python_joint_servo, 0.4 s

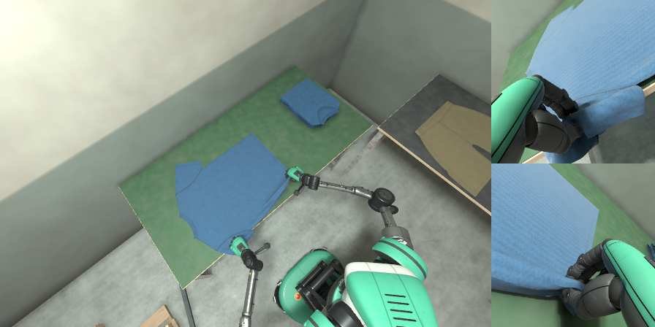R joints 66 49 -63 92 37 -56 47, 650 -234 41, 16 -1 -99, 99 0 16, 1, tips 16 41 123, 22 57 125, 4 56 125, -12 52 122, -28 53 109. L joints 73 65 -79 116 33 -58 65, 555 230 40, 15 1 -99, -99 0 -15, 0, tips 17 -44 122, 22 -60 125, 4 -59 125, -12 -54 122, -28 -55 109. Torso joints 212. Base. Camera 400 253 1366, 34 -24 -91, -64 -76 -4
right.servo_j([1.144, 0.862, -1.093, 1.612, 0.642, -0.984, 0.817])
right.gripper.move(0.001)
right.move_thumb(0.016, 0.041, 0.123)
right.move_index(0.022, 0.057, 0.125)
right.move_middle(0.004, 0.056, 0.125)
right.move_ring(-0.012, 0.052, 0.122)
right.move_little(-0.028, 0.053, 0.109)
left.servo_j([1.268, 1.137, -1.375, 2.017, 0.578, -1.010, 1.131])
left.gripper.move(0.000)
left.move_thumb(0.017, -0.044, 0.122)
left.move_index(0.022, -0.060, 0.125)
left.move_middle(0.004, -0.059, 0.125)
left.move_ring(-0.012, -0.054, 0.122)
left.move_little(-0.028, -0.055, 0.109)
torso.move(0.212)
base.move(0.000, 0.000, 0.000)

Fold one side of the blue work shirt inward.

right.servo_j([1.092, 0.941, -1.080, 1.748, 0.602, -1.001, 0.887])
right.gripper.move(0.000)
right.move_thumb(0.018, 0.061, 0.113)
right.move_index(0.020, 0.044, 0.120)
right.move_middle(0.004, 0.050, 0.122)
left.servo_j([1.231, 1.205, -1.372, 2.131, 0.520, -1.029, 1.192])
left.move_thumb(0.018, -0.062, 0.114)
left.move_index(0.021, -0.046, 0.120)
left.move_middle(0.005, -0.052, 0.122)
left.move_ring(-0.012, -0.055, 0.122)
